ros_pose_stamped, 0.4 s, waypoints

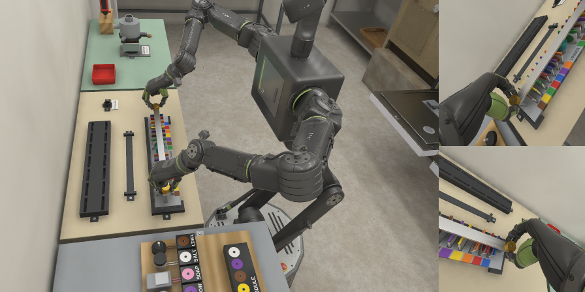R 438 -251 94, 1 0 -100, 96 -27 1, 19, tips 6 30 123, 25 62 124, 7 68 125, -10 43 56, -22 42 51. L 473 172 97, 1 0 -100, -87 49 -1, 20, tips 15 -30 124, 24 -64 125, 6 -65 125, -10 -43 56, -22 -42 51. Base. Camera 594 897 947, -27 -69 -67, -96 28 9
right_pose: {position: {x: 0.4381, y: -0.2512, z: 0.0944}, orientation: {x: 0.797, y: 0.604, z: 0.006, w: 0.001}}
right_gripper: {position: 0.0195}
right_thumb: {thumb_x: 0.0063, thumb_y: 0.0304, thumb_z: 0.1227}
right_index: {index_x: 0.0251, index_y: 0.0622, index_z: 0.1243}
right_middle: {middle_x: 0.0069, middle_y: 0.0676, middle_z: 0.1246}
right_ring: {ring_x: -0.0101, ring_y: 0.0426, ring_z: 0.0557}
right_little: {little_x: -0.0220, little_y: 0.0419, little_z: 0.0509}
left_pose: {position: {x: 0.4730, y: 0.1722, z: 0.0973}, orientation: {x: -0.503, y: 0.864, z: -0.004, w: 0.003}}
left_gripper: {position: 0.0197}
left_thumb: {thumb_x: 0.0150, thumb_y: -0.0299, thumb_z: 0.1238}
left_index: {index_x: 0.0235, index_y: -0.0644, index_z: 0.1249}
left_middle: {middle_x: 0.0056, middle_y: -0.0649, middle_z: 0.1246}
left_ring: {ring_x: -0.0099, ring_y: -0.0432, ring_z: 0.0559}
left_little: {little_x: -0.0218, little_y: -0.0417, little_z: 0.0510}
base: {forward: 0.0000, left: 0.0000, turn_left: 0.000}

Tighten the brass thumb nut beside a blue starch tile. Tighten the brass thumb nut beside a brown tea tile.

right_pose: {position: {x: 0.4385, y: -0.2554, z: 0.0958}, orientation: {x: 0.742, y: 0.671, z: -0.001, w: 0.001}}
right_gripper: {position: 0.0369}
right_thumb: {thumb_x: 0.0126, thumb_y: 0.0209, thumb_z: 0.1238}
right_index: {index_x: 0.0242, index_y: 0.0735, index_z: 0.1244}
right_middle: {middle_x: 0.0067, middle_y: 0.0717, middle_z: 0.1245}
right_ring: {ring_x: -0.0101, ring_y: 0.0406, ring_z: 0.0617}
right_little: {little_x: -0.0210, little_y: 0.0399, little_z: 0.0559}
left_pose: {position: {x: 0.4724, y: 0.1732, z: 0.0932}, orientation: {x: -0.503, y: 0.865, z: -0.001, w: 0.002}}
left_gripper: {position: 0.0043}
left_thumb: {thumb_x: 0.0151, thumb_y: -0.0468, thumb_z: 0.1189}
left_index: {index_x: 0.0227, index_y: -0.0554, index_z: 0.1228}
left_middle: {middle_x: 0.0056, middle_y: -0.0576, middle_z: 0.1223}
left_ring: {ring_x: -0.0100, ring_y: -0.0435, ring_z: 0.0558}
left_little: {little_x: -0.0213, little_y: -0.0415, little_z: 0.0514}
